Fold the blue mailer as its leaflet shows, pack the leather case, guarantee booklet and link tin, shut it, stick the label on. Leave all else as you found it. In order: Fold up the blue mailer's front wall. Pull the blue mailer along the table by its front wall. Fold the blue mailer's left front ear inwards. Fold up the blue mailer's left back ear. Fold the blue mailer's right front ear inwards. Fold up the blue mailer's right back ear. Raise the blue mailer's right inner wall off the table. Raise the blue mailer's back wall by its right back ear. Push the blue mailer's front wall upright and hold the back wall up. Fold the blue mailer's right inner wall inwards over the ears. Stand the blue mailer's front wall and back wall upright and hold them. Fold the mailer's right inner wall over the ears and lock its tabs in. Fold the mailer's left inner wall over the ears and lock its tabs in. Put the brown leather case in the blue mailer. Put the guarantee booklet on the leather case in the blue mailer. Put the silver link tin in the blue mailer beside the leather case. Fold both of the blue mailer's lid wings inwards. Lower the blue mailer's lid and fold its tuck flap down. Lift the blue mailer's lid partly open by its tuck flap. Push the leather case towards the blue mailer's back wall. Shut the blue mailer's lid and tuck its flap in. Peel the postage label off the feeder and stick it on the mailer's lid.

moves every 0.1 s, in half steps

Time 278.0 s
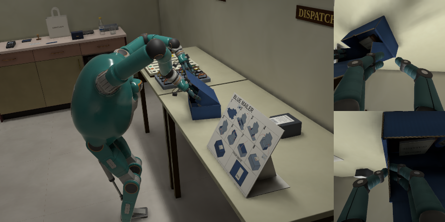C525 R525691701570572503492503600000t500491645i512506646m488506646e478601641 L525682774540577451546529584026t500523646i512479647m488478646e448638855

L572532495444530519500t500520500i500479500m500479500
L574534482442526522500t500525500i500475500m500475500
L570534479446522519500t500526500i500473500m500473500
L566532481450520517500t500527500i500472500m500474500
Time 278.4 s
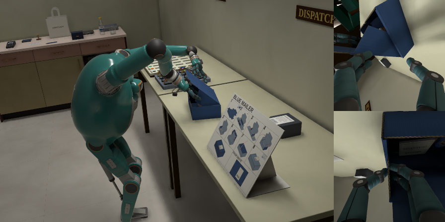C525 R525691701569572503492503600000t500491645i512506646m488506646e478601641 L540689770517554418552566554086t500552646i512449648m488448647e459656849

L560530484454518516500t500518499m500482499
L553528485460516515500t500510499i500490499
L545524488465512513500
L535518491475508509500
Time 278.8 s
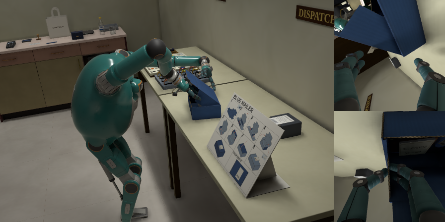C525 R525691701569572503492503600000t500491645i512506646m488506646e478601641 L550694766501529404548584526114t500566645i512435647m488435646e474671831

L524512495485504506500m500499500
L510506497494502503500
hold
L500502502500500500500
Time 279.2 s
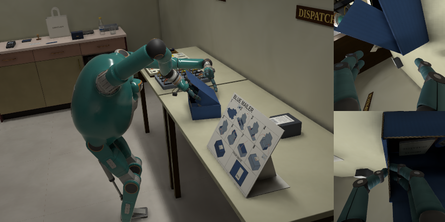C525 R525691701569572503492503600000t500491645i512506646m488506646e478601641 L552694765499524403547586521115t500567645i512435647m488434646e478673823

hold
hold
L501500474502502500500m500501500
L499500448504504499500e506512481
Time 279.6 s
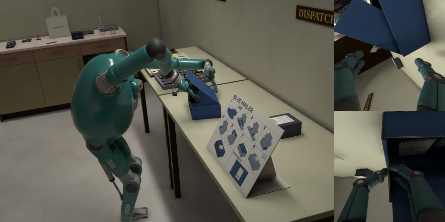C525 R525691701569572503492503600000t500491645i512506646m488506646e478601641 L552695761498525403548586521115t500567645i512435647m488435646e478673822

L498500438504504499500e507512479
L496502442504504499500t500497500i500503500m500502500
L496502452504504498500t500495501m500504501
L495504462501502496500t500498500i500502500m500502500
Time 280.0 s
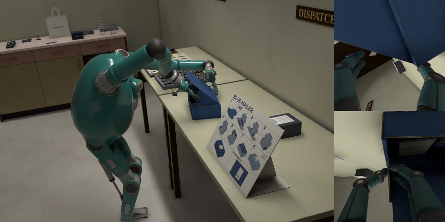C525 R525691701569572503492503600000t500491645i512506646m488506646e478601641 L551695750495527404549584522109t500563646i512438647m488437647e480675818

L494504472499502496500t500496501i500502501m500504501
Rt500509496i500495499m500494498 L493504479499502496500t500501500i500499500m500500499
Rt500503499i500498500m500498500 L496502488t500501500i500500499m500499500
Rt500499500i500501500m500501500
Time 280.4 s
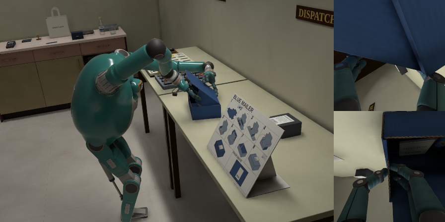C525 R525691701569572503492503600000t500490645i512507646m488507647e478601641 L550696746495527404552583521108t500563646i512438647m488438647e480676818

Rt500498500i500502500m500502500 L500500500
Rt500497499i500503499m500503499 Li500499500
Rt500496500i500504500m500504500
Rt500487500i500513500m500513500
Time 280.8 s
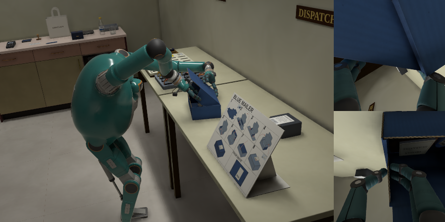C525 R525691701569572503492503600008t500486645i512511646m488511646e478601641 L550696746495527404551583521109t500564646i512437646m488437647e480676818

Rt500489501i500513501m500513501
hold
hold
R494494501
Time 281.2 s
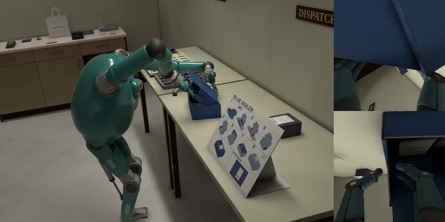C525 R525691701569572503492503600028t500477645i512522647m488522647e478601641 L550696746495527404551583521109t500564646i512437646m488437647e480676818

R470470500
R443442499i500501500m500501500e460452487
R432428501e448440485
R430428501500500502500e445448481
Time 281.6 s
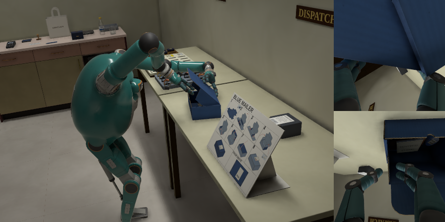C525 R513679701570572503492503600030t500476645i512523647m488523647e470593639 L550696746495527404551583521109t500564646i512437646m488437647e480676818

R436430504496494501500e454468476
R447436511488488500500e465476482
R464450521473474497500e486486502 Li500500501
R478466531461462495500e497484521
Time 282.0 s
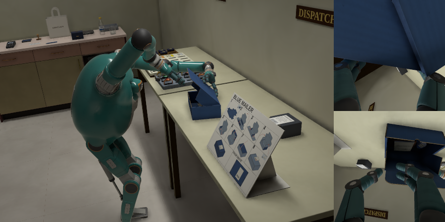C525 R503667703570571503478517596030t500476645i512523647m488523647e463587636 L550695746495527404551583521109t500564646i512437647m488437647e480676818

R491474536457458495500e504488530
R495476537455458496500e510494529
R497476539455456494500e508492531 Li500501500
R497478541457456492500e514500532 Li500502500
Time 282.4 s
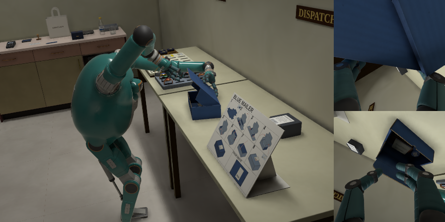C525 R502661712573569503451548573030t500476645i512523647m488523647e464585642 L550696746495527404551583521109t500564646i512437647m488437647e480676818

R498482549458456489500e515498538
R501488554460454487500e508494549
R504490564461452483500e503486556 Li500501500
R507492568461454481500e507492558
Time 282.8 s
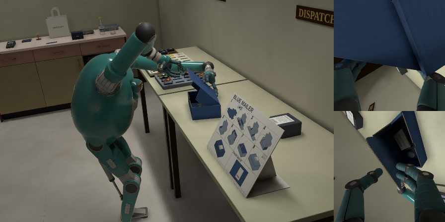C525 R502659724578562510439571535030t500476645i512523647m488523647e466584652 L550695746495527404551583521109t500564646i512437647m488437647e480676818

R507494570461454481500e521510550
R507498568463454483500e521514540
R508494561468458484500 Li500502500
R505494554474464485500
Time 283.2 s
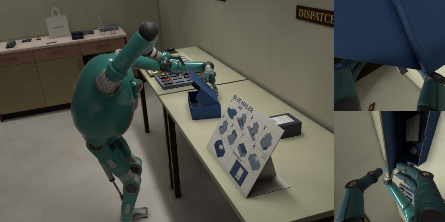C525 R504657739580556520443582496030t500476645i512523647m488523647e469585663 L550695746495527404551583521109t500564646i512437647m488437647e480676818

R503498538480472488500
R503498524489484493500
R501498510496492497500
hold
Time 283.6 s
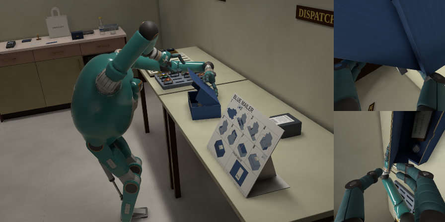C525 R504657743580554525448584483030t500476645i512523647m488523647e469585666 L550696746495527404551583521109t500564646i512437646m488437647e480676818

R500500500500500500500
R500500500
R504502498
R523504491500498502500
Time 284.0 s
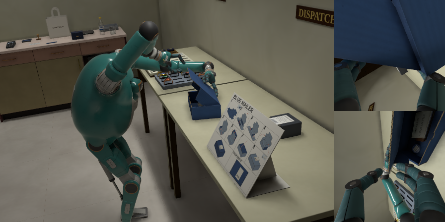C525 R505657743580554525448584483030t500476645i512523647m488523647e470585666 L550696746495527404551583521109t500564646i512437646m488437647e480676818

R540510485t500504500i500496500m500495500
R537514487t500503499i500497499m500497499
R526516495t500511497i500492498m500491498
R518516502t500502500i500499500m500498500
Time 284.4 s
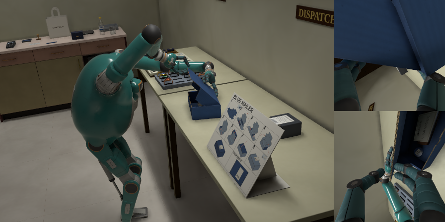C525 R512660741579555526448583483017t500483644i512518645m488517646e473589662 L550696746495527404551583521109t500564646i512437646m488437647e480676818

R516518502t500507498i500494499m500494499
R516518500t500500502i500499501m500499501
R514516500t500502501i500497501m500497501 Li500503501
R508510501t500502502i500497501m500497501
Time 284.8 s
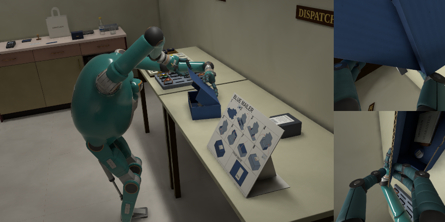C525 R515664742579555526448583483013t500485645i512516646m488515647e475591662 L550696746495527404551583521109t500564646i512437646m488437647e480676818

Rt500504500i500496500m500495500
Rt500505500i500495500m500494500
Rt500505500i500501500m500495500
Rt500505500i500501500m500495500
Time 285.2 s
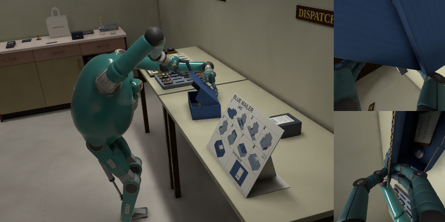C525 R515664742579555526448583483004t500491645i512514647m488509647e476592662 L550696746495527404551583521109t500564646i512437647m488437647e480676818

Rt500505500m500495500
Rt500506497i500492498m500494497
Rt500514492i500486495m500487493
R500502500500498498500t500520487i500481492m500482490
R492512499501494492500i500484493
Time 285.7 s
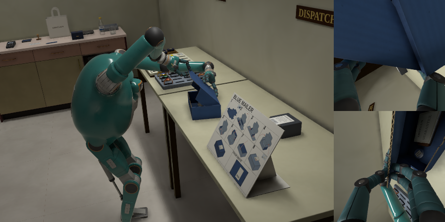C525 R515664742579555526448584483000t500493645i512511646m488507646e476592662 L550696746495527404551583521109t500564646i512437647m488437647e480676818

R481524496504492485500t500520488i500483492m500482491 L500502500
R479532497506490483500i500483493
R481534496506490483500i500484493 L500502500i500501500
R488538498506490483500e524532517 Li500499500
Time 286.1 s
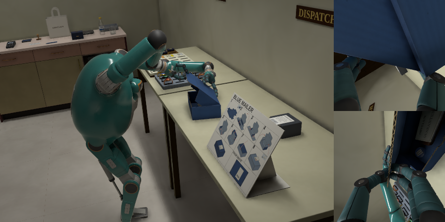C525 R510669741583544534459590483000t500493644i512510645m488506646e479597664 L550696746495527404551583521108t500564646i512439647m488437647e479676818

R496542497504490485500e524536517
R500544498505492489500 Li500498500
R506546499505494491500 L500504498t500498500
R516544500505498489500i500486495m500483492 L498504498500500502500
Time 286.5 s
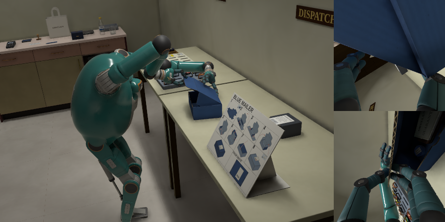C525 R508676741584535541468594485000t500494644i512509645m488506646e484604667 L550696746496527404553582521112t500567645i512438647m488437647e480676817

R524544499503500490500t500515492i500490497m500487494 Lt500496501
R524544499501500494500t500505498i500497499m500495498 Lt500494501
R518540498t500498501i500501500m500499500 L494506499t500493502
R510532499t500496501i500503499m500499498 L494506501501500504500
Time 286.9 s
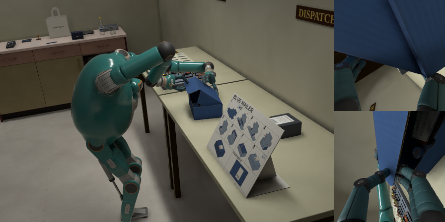C525 R510684741585530543473596487000t500494643i512510645m488511648e488613670 L550696746496527404553582521111t500565645i512438647m488437647e480676817

R508526497496502502500t500495501i500503499m500499498 L494504501500502500500t500494502
R508524497497502506500t500495501i500505500m500501498 L494504499t500495501
R510528497497502508500t500494501i500506501m500504498 L494506499500502498500t500498501i500499500
R508542497494506513500t500484501i500514501m500513498e505512509 L492506499499504494500t500495501i500502500m500503501
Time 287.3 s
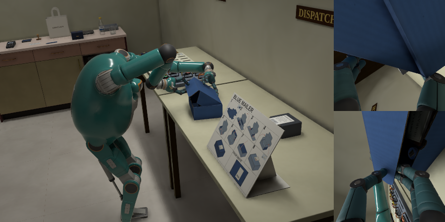C525 R510688741585532542471595486013t500486644i512515645m488516648e490616671 L550697747495528404556580521110t500564646i512437647m488437647e479677817

R504558498490510519500t500489501i500507501m500507498e506518517 L490508501499506492500t500491502i500506501m500507501
R500560498491512521500t500484500i500513501m500511499e506522517 L492508501499508490500t500486502i500509501m500510501
R498552498492512519500t500479500i500517501m500515501 L492506501498508488500t500486501i500509501m500509501
R498542498492512519500t500478499m500514501 L490508499498506488500t500486501i500508501m500508501
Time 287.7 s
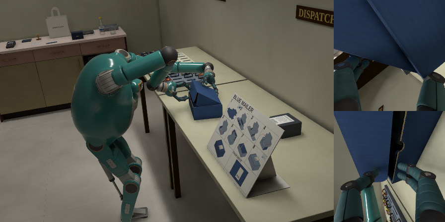C525 R509700740583545533458589483047t500465645i512530647m488528646e491621675 L549698747494528404564575517097t500559646i512444648m488446648e479677818

R500530500492510519500t500484499i500508500 L488508500500508486500t500489500i500505500m500504500
R502518500496508513500t500490499 L488510502500510484500t500494500i500503500m500499499
R504514499t500494500 L488512502500508482500t500497500i500502500m500497499
R502510500t500496500 L488514504502508482500t500499500i500500499m500495499
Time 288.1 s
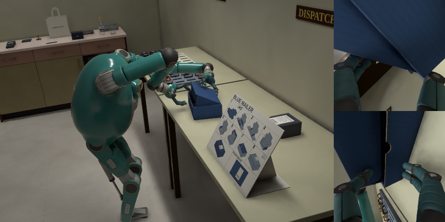C525 R508705740580553528450585483066t500455644i512538647m488537647e491623677 L548699747493528404573567514092t500556646i512444648m488448648e478679818

R496502499500502502500t500497501 L488516504502508484500t500502499i500498499m500494499
R482494498497504508500t500498501 L488516504502508484500t500504499i500497499m500494499
R468486500496510517500t500498501 L490516503502508484500i500498500m500497500
R462474503493512525500t500498501 L491516505501508478500e495502509
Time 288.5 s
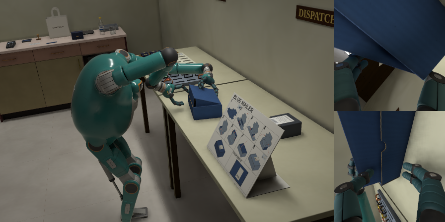C525 R504705739578558524444581483065t500455645i512538647m488537647e491621678 L546700748492530405580558511100t500559645i512441647m488442647e478680818

R462466503492510533500t500502501 L493518505503508473500t500499500i500502500m500501500
R470470502493506527500t500505500 L493518505502506471500
R482482500496502517500t500505500 L491526505504506471500t500498500i500504500m500502500
R492494501497502508500t500504500 L489536507505506473500t500496501i500503501
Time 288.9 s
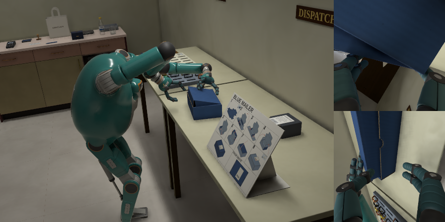C525 R497699739567572517430569482062t500459645i512538647m488537647e488613675 L546700747494530405590543508099t500558645i512439646m488443647e476680820

L487542508507506475500t500492501i500507502m500504501
R500500502 Lt500488501i500511502m500508501
L485548508510506485500t500487500i500513502m500509501
Li500513502m500507500
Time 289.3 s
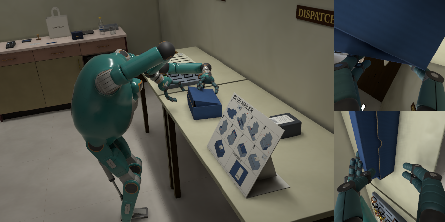C525 R496699739566573516429568482060t500461646i512538647m488537647e488613675 L546699747496529404592539508085t500546646i512439646m488450648e476681821

R502496502 Lt500511499i500505500m500494499
Lt500514499i500506501
Lt500513499i500508501
R502496502 Lt500504499i500509501
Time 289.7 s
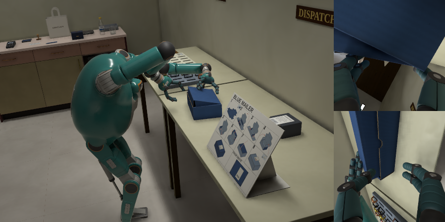C525 R497699739566573516429568482060t500461646i512538647m488537647e488613675 L546699747496528404591540508099t500558645i512439646m488445647e476681821

R502496504 Lt500499500i500510501
Li500511502
Li500512502
R502498502 Li500513502
hold
